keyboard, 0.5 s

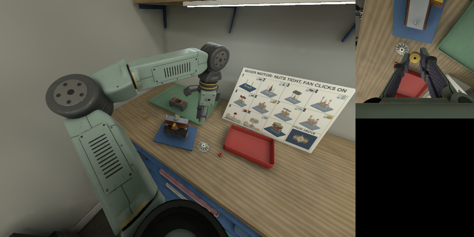R 106 346 389, 0 100 0, 8 0 100, 22. Base. Head 3 42. Camera 1349, 0 67 74, 100 0 0

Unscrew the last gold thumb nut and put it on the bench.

> d71 f79 s8 e17 x9
